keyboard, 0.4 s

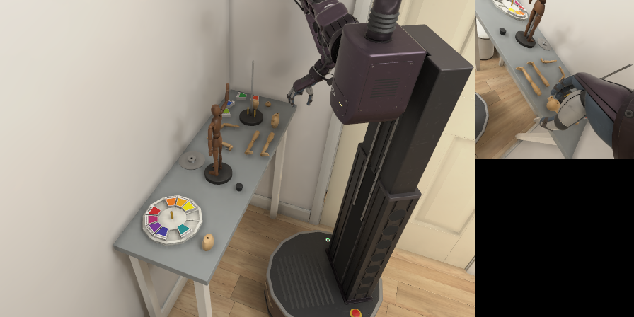R 245 873 1226, 4 100 -3, -100 4 1, 46, tips 13 10 105, 20 68 105, 5 69 105, -8 34 55, -18 33 50. Base. Camera 1042, 0 69 72, 100 0 0

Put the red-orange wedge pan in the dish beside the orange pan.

> a25 f1 w40 i1 e4 l1 x1
